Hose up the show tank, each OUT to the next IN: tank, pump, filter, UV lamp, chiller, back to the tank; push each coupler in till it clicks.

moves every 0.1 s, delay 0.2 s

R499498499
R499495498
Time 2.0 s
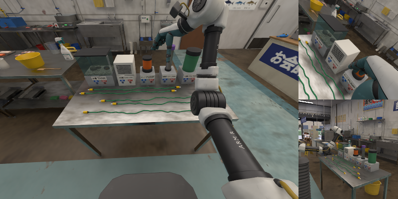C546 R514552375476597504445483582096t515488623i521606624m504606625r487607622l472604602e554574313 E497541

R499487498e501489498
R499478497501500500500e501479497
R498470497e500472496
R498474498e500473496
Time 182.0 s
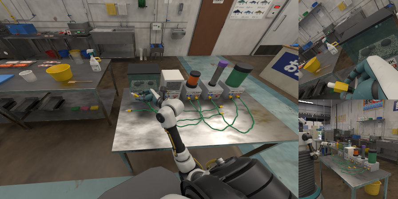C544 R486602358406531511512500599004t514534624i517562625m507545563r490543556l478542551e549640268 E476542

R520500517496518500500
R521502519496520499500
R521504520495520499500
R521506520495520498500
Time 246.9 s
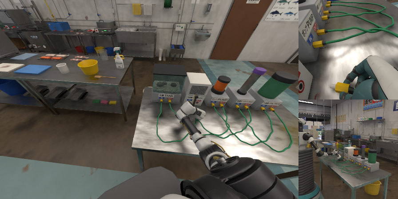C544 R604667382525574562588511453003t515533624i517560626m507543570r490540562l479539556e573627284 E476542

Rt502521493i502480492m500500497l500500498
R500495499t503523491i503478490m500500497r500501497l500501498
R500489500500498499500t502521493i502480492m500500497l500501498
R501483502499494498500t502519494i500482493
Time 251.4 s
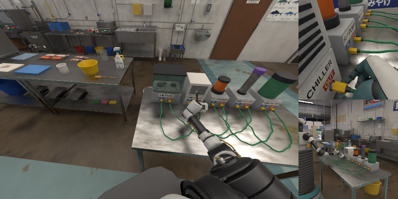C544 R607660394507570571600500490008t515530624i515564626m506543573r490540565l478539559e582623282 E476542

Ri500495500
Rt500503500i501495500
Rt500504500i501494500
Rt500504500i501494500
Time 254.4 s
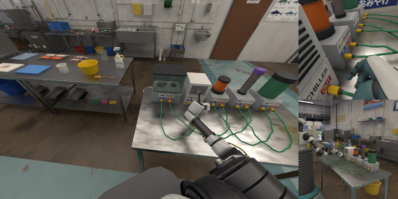C544 R605650388507568573599501489027t515518624i515576625m507543573r490540564l479539559e589620278 E476542

R474488452
R475494448
R480498452
R485500462
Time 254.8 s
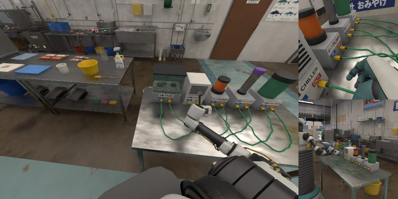C544 R594641368507568573599501489026t515519624i515575625m507543574r490540566l479539560e604609266 E476542

R491501476
R495501489
hold
hold
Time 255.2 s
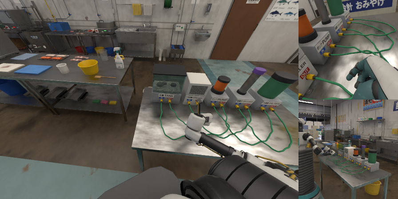C544 R590642357507568573599501489026t515519624i515575625m507543574r490540566l479539560e607606261 E476542

hold
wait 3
R498500501
hold
hold
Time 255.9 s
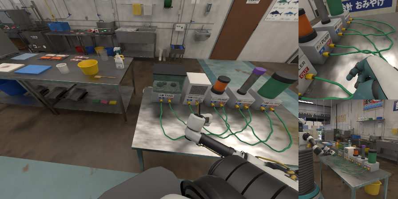C544 R590642357507568573599502489026t515519624i515575625m507543574r490540566l479539560e607606261 E476542

hold
hold
hold
hold
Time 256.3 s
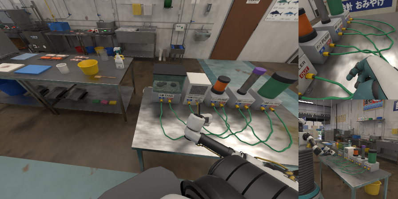C544 R590642357507568573599502489026t515519624i515575625m507543574r490540566l479539560e606607261 E476542

hold
hold
hold
hold
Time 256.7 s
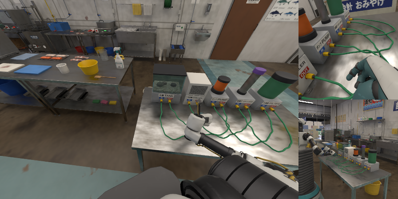C544 R590642357507568573599502489026t515519624i515575625m507543574r490540566l479539560e606607261 E476542

hold
hold
hold
hold
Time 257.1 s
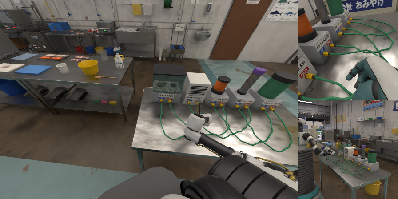C544 R590642357507568573599502489026t515519624i515575625m507543574r490540566l479539560e606607261 E476542

done
